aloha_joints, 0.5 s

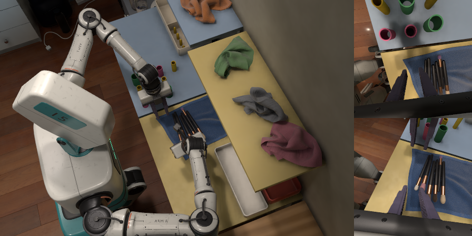R joints 89 26 -105 103 100 -48 -29, 393 49 56, -9 50 -86, 98 17 0, 34. L joints 111 58 -124 127 -88 62 -25, 366 207 68, 3 -15 -99, 100 2 3, 34. Torso joints 302. Base. Camera 267 -600 1515, 9 46 -88, 93 -35 -9
[1.940, 1.016, -2.158, 2.209, -1.536, 1.088, -0.431, 0.26, 1.551, 0.451, -1.825, 1.805, 1.745, -0.841, -0.502, 0.26, 0.302, 0.000, 0.000, 0.000]

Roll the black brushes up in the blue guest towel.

[1.922, 0.962, -2.193, 2.220, -1.589, 1.055, -0.171, 0.26, 1.552, 0.451, -1.823, 1.804, 1.748, -0.843, -0.505, 0.26, 0.301, 0.000, 0.000, 0.000]
